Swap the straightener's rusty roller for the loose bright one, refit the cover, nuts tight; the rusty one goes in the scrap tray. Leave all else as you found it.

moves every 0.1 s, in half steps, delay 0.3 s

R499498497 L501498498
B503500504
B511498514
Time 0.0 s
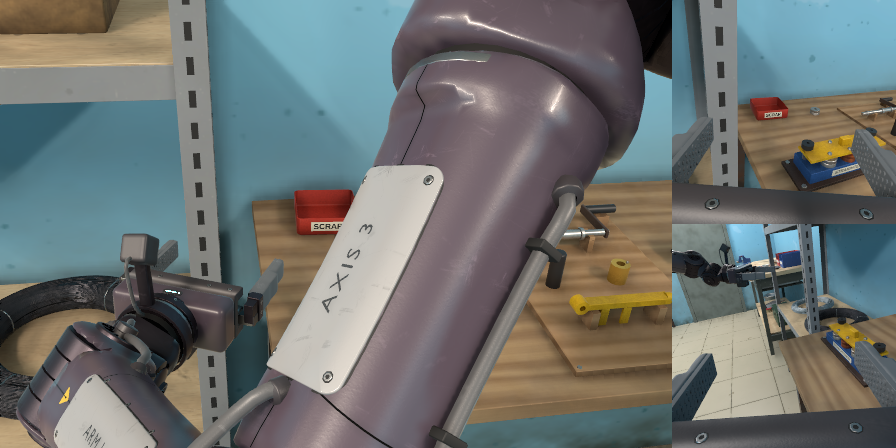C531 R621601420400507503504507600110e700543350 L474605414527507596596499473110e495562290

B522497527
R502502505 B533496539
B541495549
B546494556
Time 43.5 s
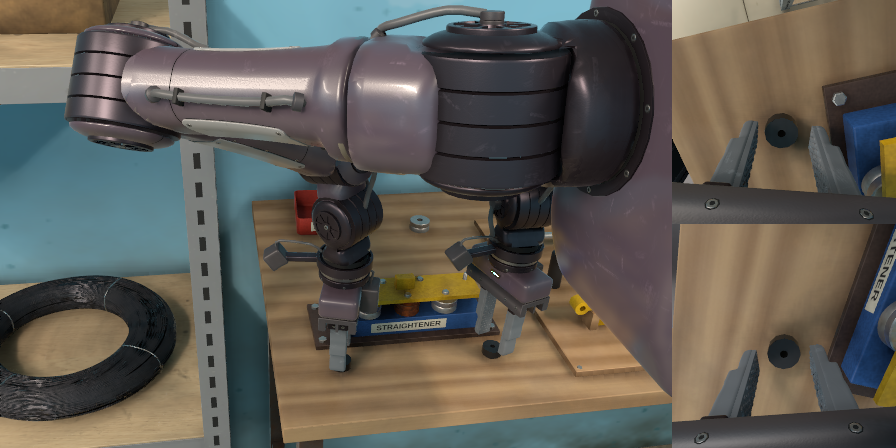C531 R559654449490600499454497589040e624541463 L506655440499600507521493598040e459550392

R464448522486516548488e591516491 L544468524537570525500
R452472536484516547500e567534492 L557482529537568531500
R441488546482514547500 L565492530537566536500
R439500550482512542500 L566496529536560537500e515522535
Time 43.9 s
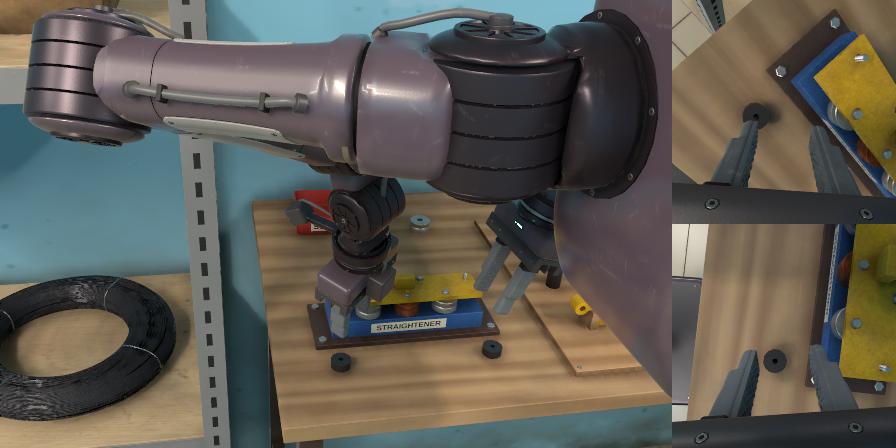C531 R553639451456590492467492594040e649539463 L512644444496593536568476569044e456546385

R444506550482512540500 L560494524532550538500e515520541
R455506539486510533500 L547494516525538533500e521510548
R466506529489506526500 L536496511517528525500e524502550
R477502518494504519500 L522496510513518516500e525490548
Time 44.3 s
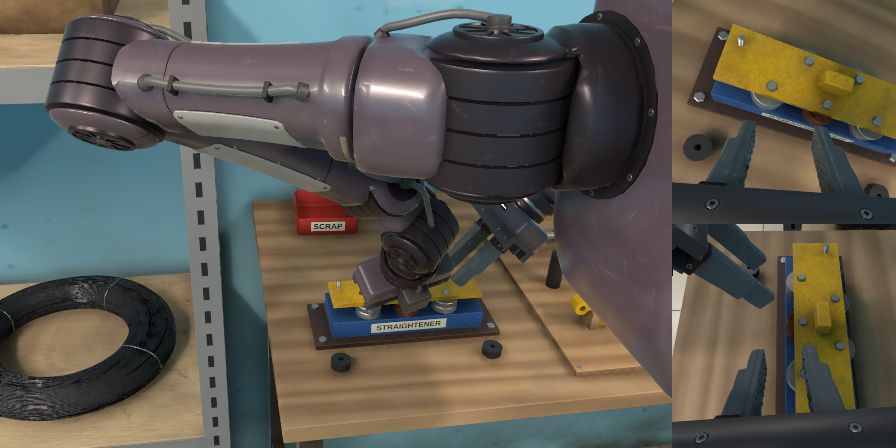C531 R540638462429569487479497598028e655551462 L525643451493579561596487526044e459550393

R487502510495502511500 L515498506509512510500e522488540
R494500504
hold
hold
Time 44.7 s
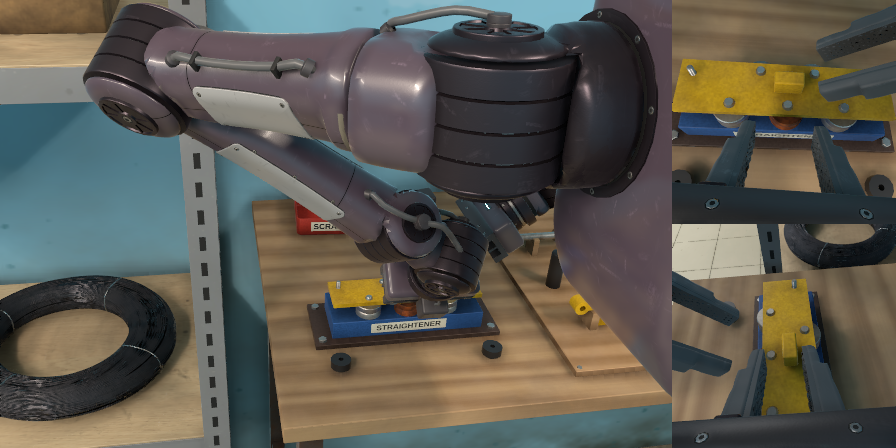C531 R534639467420558486482500598028e654558461 L531643453493571570599500511044e464549403

hold
hold
hold
hold
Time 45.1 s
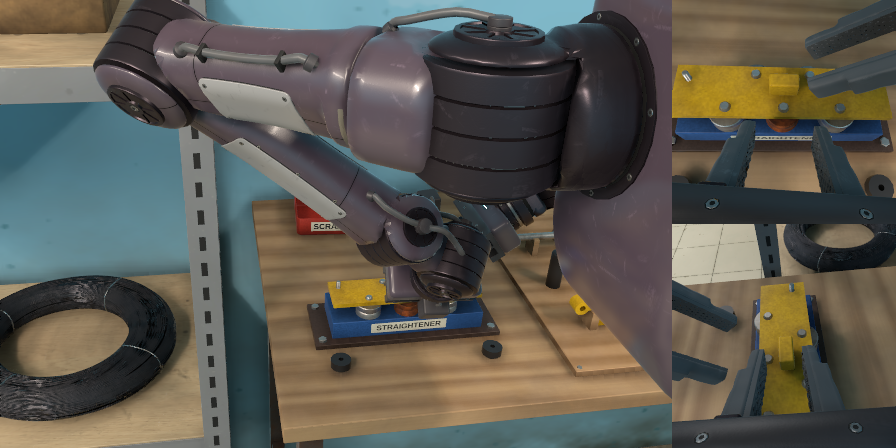C531 R534639467419557485482500598028e654558461 L531643453493571570599500510044e464549404

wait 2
R491508496
R478516495502502501500
R468524493 L499500497
R466526494
R473520493
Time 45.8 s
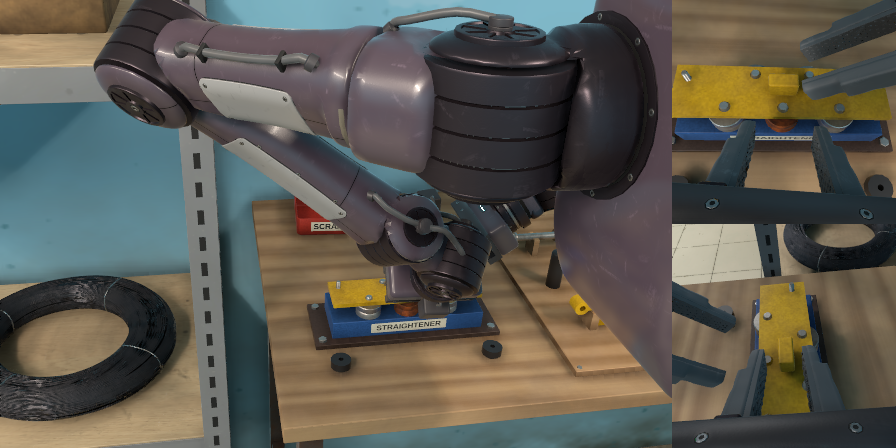C531 R532641467419557486483500598028e651560461 L531643453493571570599500510044e464549404

R485512495
R494504498
hold
hold
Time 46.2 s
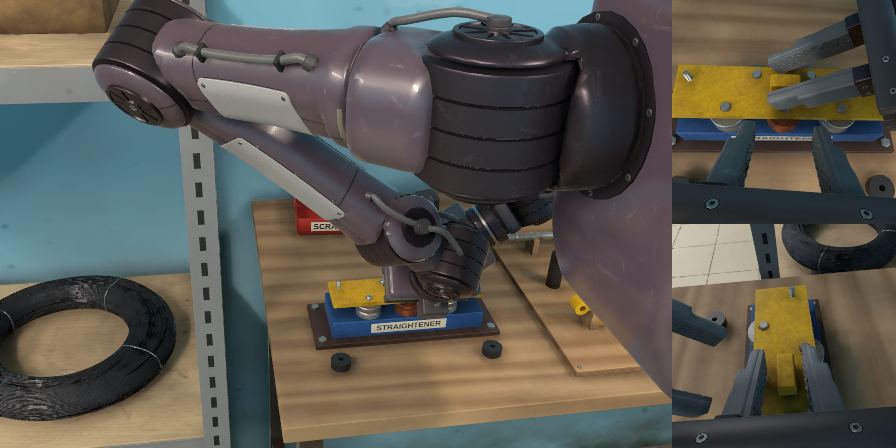C531 R525646466419557486483500599028e645564461 L531643453493571570599500510044e464548404

R502498496500500500472
hold
hold
R503498499
hold
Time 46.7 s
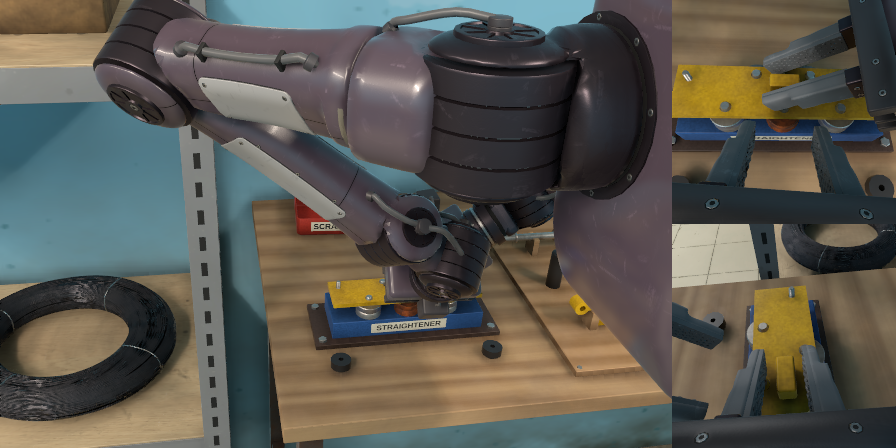C531 R525646465419557486483500599028e644564461 L531643453493571570599500510044e464548404

hold
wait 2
R503486497
R503472497
R505450498
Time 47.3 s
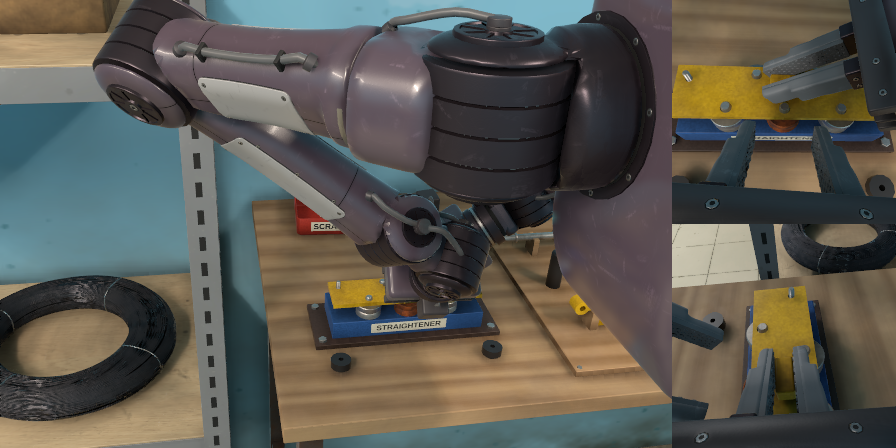C531 R525646466419557487483499599013e644564461 L531643453493571570599500510044e464548404

R516440498
R540456502
R567476507
R593488512
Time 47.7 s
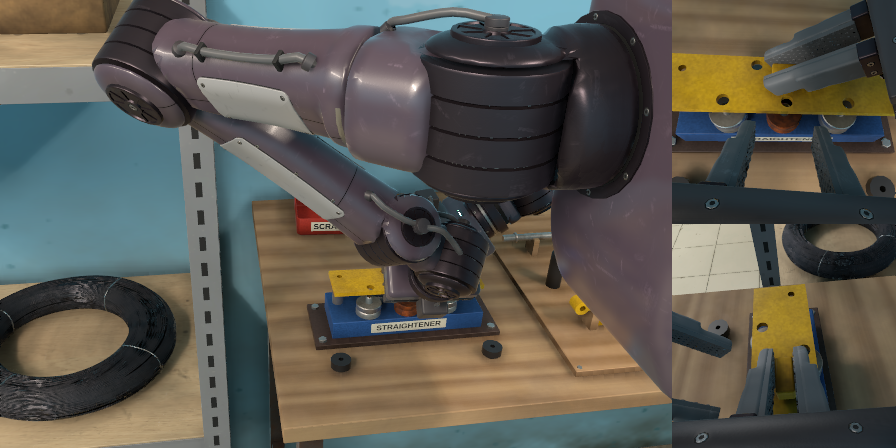C531 R527638466419558486483500599014e648560462 L531643453493571570599500510044e464548404

R609494515 L503502499
R618496514 L500506504502500501500
R617496512e578474466 L499514513e501518498
R611496511 L497524523e498532490
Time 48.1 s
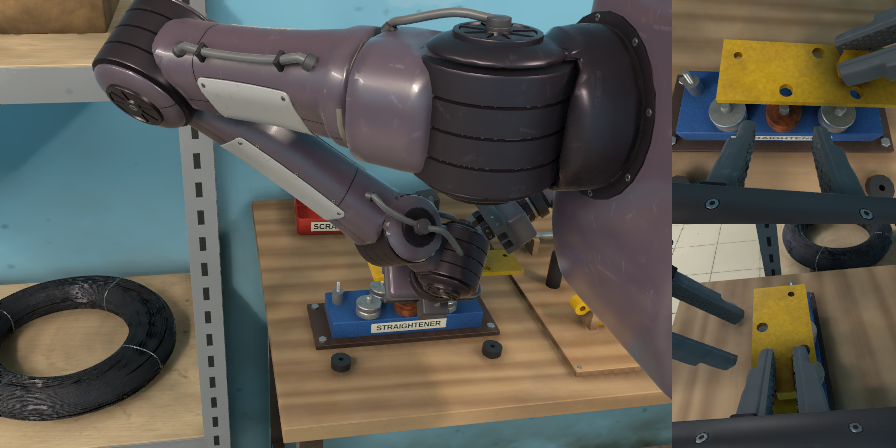C531 R545635468419558487483500599013e664555458 L531643454493571570599500510044e464548404

R598498510 L494532528e501540492
R577498507 L494532530e500538489
R557496505 L495526526e502536490
R536498503 L497518516e501526492
